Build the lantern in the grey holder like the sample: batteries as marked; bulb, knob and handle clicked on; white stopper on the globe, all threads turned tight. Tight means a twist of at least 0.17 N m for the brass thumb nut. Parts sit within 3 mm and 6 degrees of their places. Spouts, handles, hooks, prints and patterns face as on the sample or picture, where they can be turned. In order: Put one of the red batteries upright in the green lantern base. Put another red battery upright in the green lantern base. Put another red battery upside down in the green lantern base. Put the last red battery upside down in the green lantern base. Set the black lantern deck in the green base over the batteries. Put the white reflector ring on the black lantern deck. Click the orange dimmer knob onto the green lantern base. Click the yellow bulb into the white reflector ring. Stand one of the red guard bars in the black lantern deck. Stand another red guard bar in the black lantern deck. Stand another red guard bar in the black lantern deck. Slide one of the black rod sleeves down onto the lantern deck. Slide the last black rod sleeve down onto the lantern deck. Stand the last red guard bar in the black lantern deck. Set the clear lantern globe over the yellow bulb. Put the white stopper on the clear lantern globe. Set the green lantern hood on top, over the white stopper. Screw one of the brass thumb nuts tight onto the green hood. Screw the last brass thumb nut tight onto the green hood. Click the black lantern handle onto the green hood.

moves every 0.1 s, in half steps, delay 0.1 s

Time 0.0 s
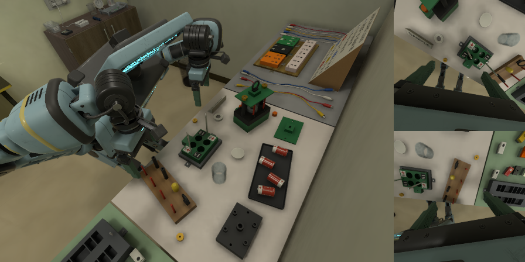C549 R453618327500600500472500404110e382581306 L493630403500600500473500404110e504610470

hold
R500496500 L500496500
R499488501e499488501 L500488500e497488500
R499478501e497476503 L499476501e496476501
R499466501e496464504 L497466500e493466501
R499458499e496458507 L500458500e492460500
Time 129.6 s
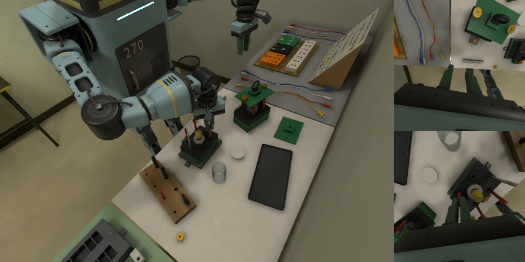C549 R497654382500600498403500475006e429597345 L538621458500600500428500431029e539579534

hold
R500498500
hold
hold
hold
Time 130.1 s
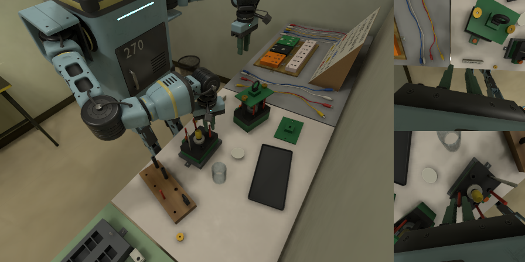C549 R497654382500600498403500475014e429597345 L538621458500600500428500431029e539579534

hold
hold
hold
R500478500
R499456499
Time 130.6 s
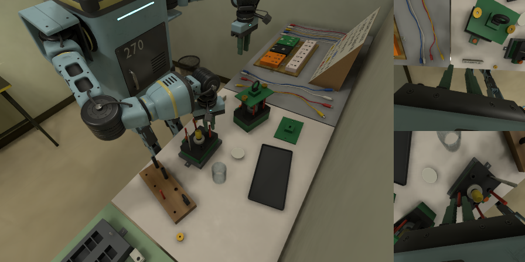C549 R497654382500600498403500475014e429596345 L538621458500600500428500431029e539579534

R487438490
R470434476501500501505
R448448456e448470459
R428470439500500500503e421478452
R416492431e405490454
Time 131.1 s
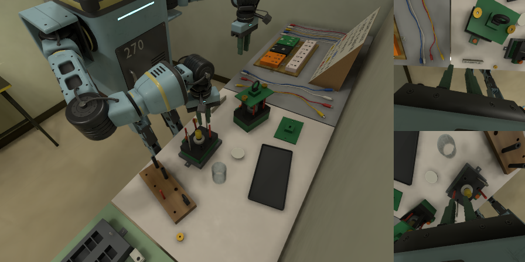C549 R488639375500600499403500475022e418589337 L538621458500600500428500431029e539579534

R415502430500500500503e398494461
R413514431501500501500e395498469
R415520432e395498478
R418532435e400500485
R423546438501500501504e407504492
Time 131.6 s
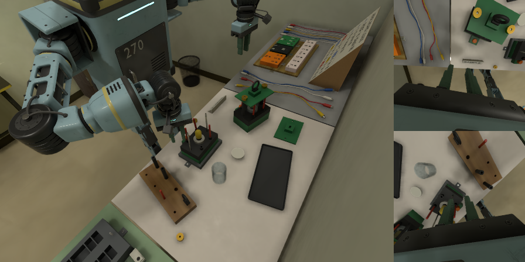C549 R466642356501600499403500475025e390588329 L538621458500600499428500431029e539579534

R436564448e424510500
R450576459e445516504
R472574477e472518506
R489560492
R499528499
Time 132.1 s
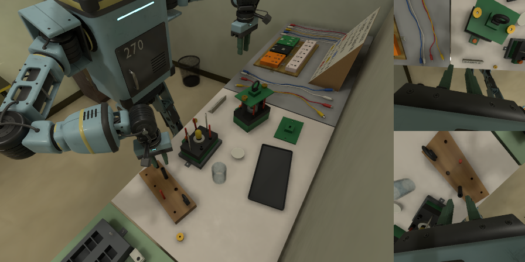C549 R453660346500600500403500475029e378592330 L537621458500600500428500431029e539579534

R499510501
R500500500
hold
R500502500
R501516501
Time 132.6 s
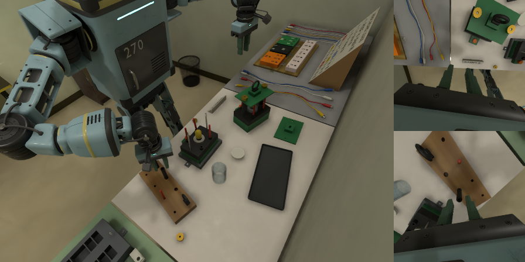C549 R452662346500600500403500475029e378593330 L538621458500600500428500431029e539579534

R500530503500502500500
R499536501
R500532500
R500520500
hold
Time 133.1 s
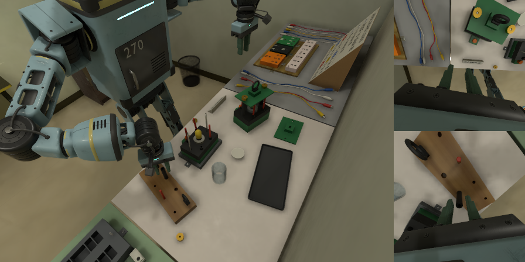C549 R452670346500600500403500476029e379596331 L538621458500600500428500431029e539579534

hold
R500500500499500499494
hold
R500500500500500500494
R500500500500500500494
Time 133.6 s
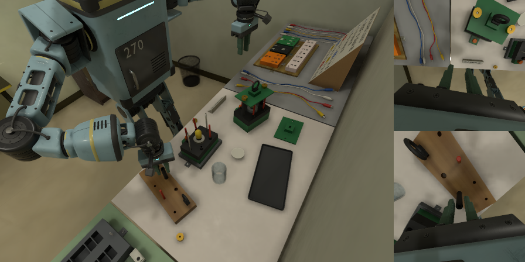C549 R452670346501600500403501476020e379596331 L538621458500600500428500431029e539579534

R500500500500500500494
R500500500500500500494
R500500500500500500495
hold
R500500500500500500495
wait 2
R500480500
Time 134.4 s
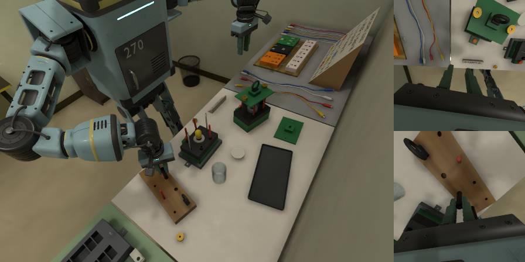C549 R453670346501600500403501476014e379596331 L538621458500600500428500431029e539579534

R500458500
R501438499
R501428501
R507414504
R511406511e511464491
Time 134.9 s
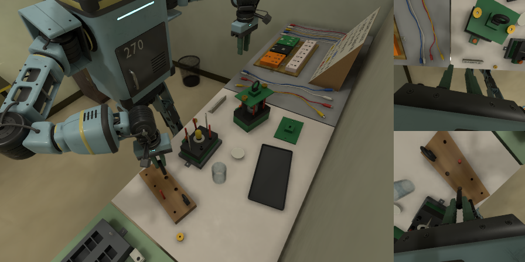C549 R453653347501600499403501476014e377591329 L538621458500600500428500431029e539579534

R523406520
R534412531
R547422544
R554428551
R558438555
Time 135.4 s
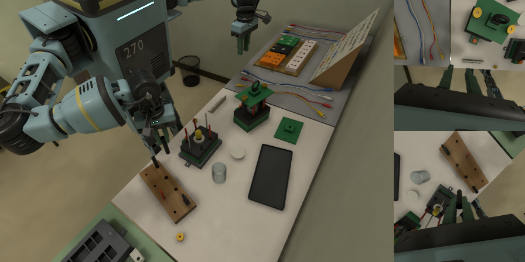C549 R463630356500600499403500475014e390584328 L538621458500600500428500431029e539579534

R561446558e585478511
R560460556e582480514
R553474549e571488517
R534502531e544502513
R517520514
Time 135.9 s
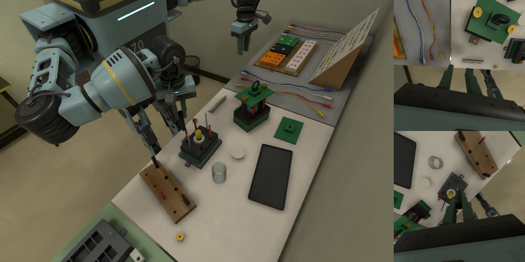C549 R476621369500600499403500475014e410580332 L538621458500600499428500431029e539579534

R504522504
R500508500
hold
hold
R499510501501498501500
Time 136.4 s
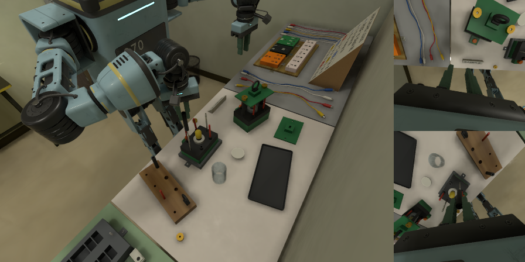C549 R477624369501600499403500475014e410582332 L538621458500600499428500431029e539579534

R497520503
R496522501
R497520500
R500516500
R501514501
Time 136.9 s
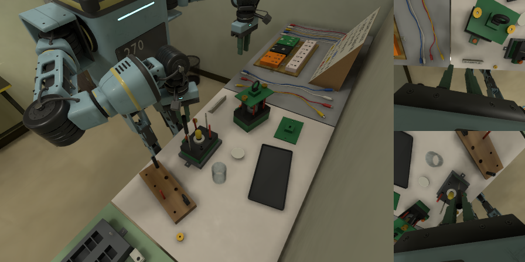C549 R476628370500600499403500475014e409584332 L538621458500600499428500431029e539579534

hold
hold
hold
hold
R500500500
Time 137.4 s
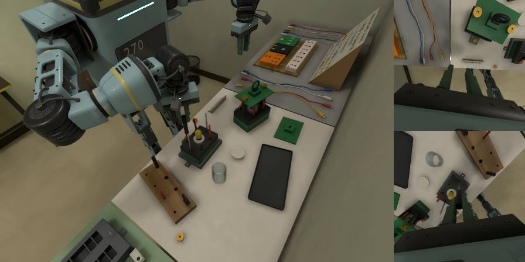C549 R476628370500600499403500475014e410584332 L537621458500600500428500431029e539579534

R500488500
R501474499
R500470500
R499482501
hold
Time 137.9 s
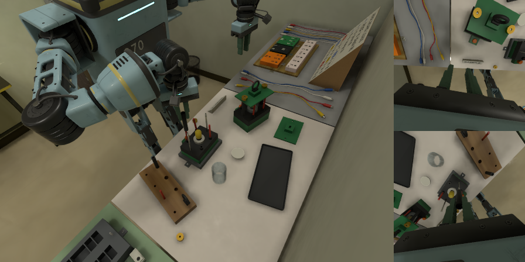C549 R476624370500600499403500475014e410582332 L538621458500600499428500431029e539579534

hold
hold
hold
R503510500
R503520500
R503524500
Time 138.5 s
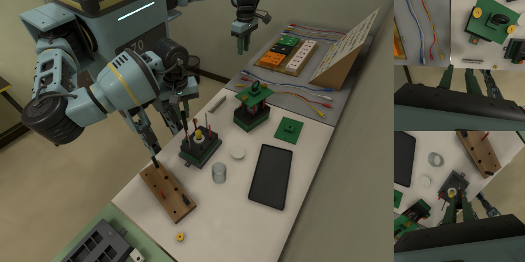C549 R477625370500600499403500475014e410583332 L538621458500600499428500431029e539579534

R500522500
R500520500
R500516500
hold
hold
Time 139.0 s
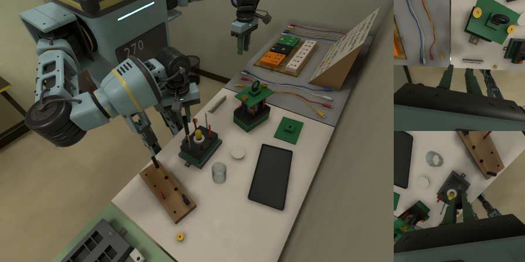C549 R477630370500600500403500475014e410585333 L538621458500600500428500431029e539579534

R500500500
hold
R500504500
R500522500
R499540499
R499554499
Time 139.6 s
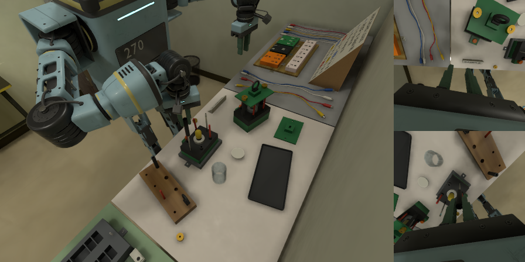C549 R477633370500600499403500475014e409586333 L538621458500600499428500431029e539579534

R497576500e493528504
R497604500
R508484494501500499500 L506500494
hold
hold
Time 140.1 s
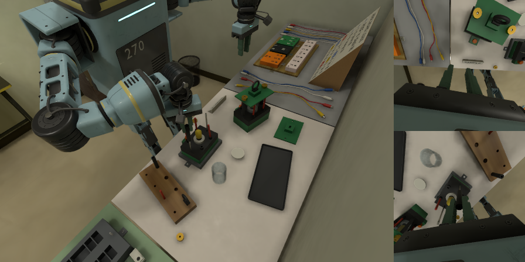C549 R478632369501600499403501475013e409586333 L538620457500600499428500431029e539578534

R499506504500500500504
hold
hold
L500500500
hold
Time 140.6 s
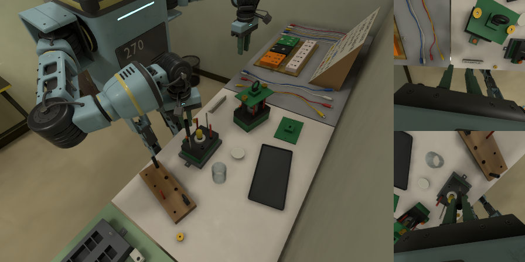C549 R478633369501600499403501475013e409586333 L538621458500600500428500431029e539579534

hold
hold
hold
hold
hold
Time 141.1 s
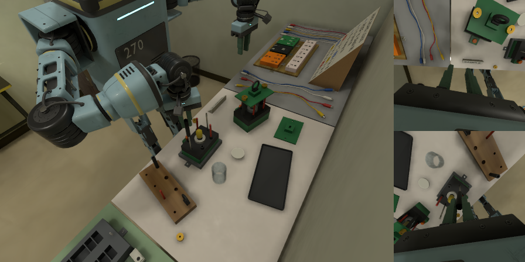C549 R478633369501600499403500475013e409586333 L538621458500600500428500431029e539579534

hold
hold
hold
hold
hold
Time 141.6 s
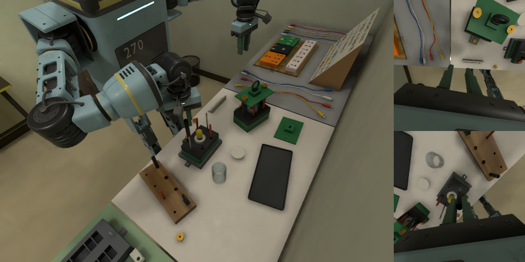C549 R478633369501600498403500475013e409586333 L538621458500600500428500431029e539579534

hold
hold
hold
hold
hold
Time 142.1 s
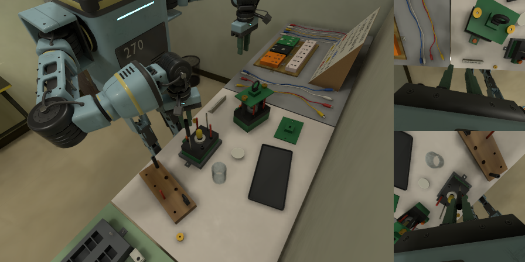C549 R478633369501600498403500475013e409586333 L538621458500600500428500431029e539579534

hold
hold
hold
hold
hold
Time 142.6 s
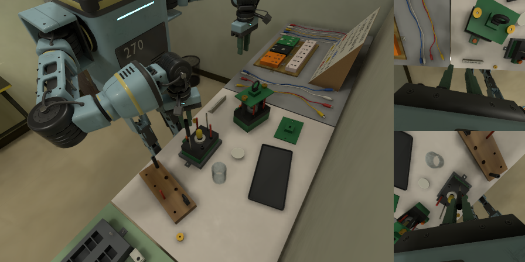C549 R478633369501600498403500475013e409586333 L538621458500600500428500431029e539579534

R500482503
R499462504
R497454503
R497460503
R497476500
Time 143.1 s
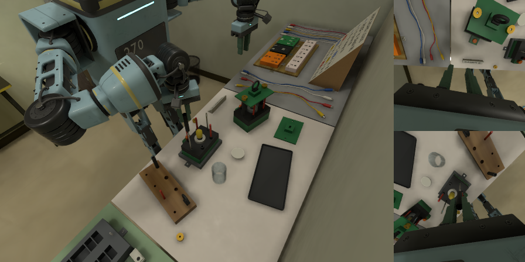C549 R477625370501600499403501475013e410583333 L538621458500600499428500431029e539579534

hold
R500500500
hold
hold
hold
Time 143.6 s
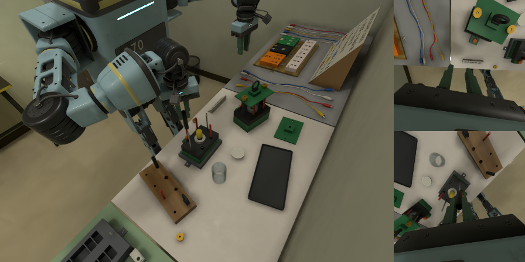C549 R477624370501600499403501475013e410582333 L538621458500600500428500431029e539579534

hold
hold
hold
hold
hold
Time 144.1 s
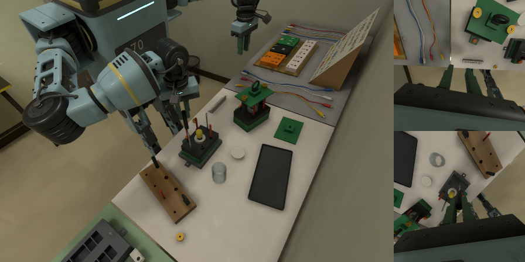C549 R477624370501600499403501475013e410582333 L538621458500600500428500431029e539579534

hold
hold
hold
R500512500496500499500
R503526500493500499500
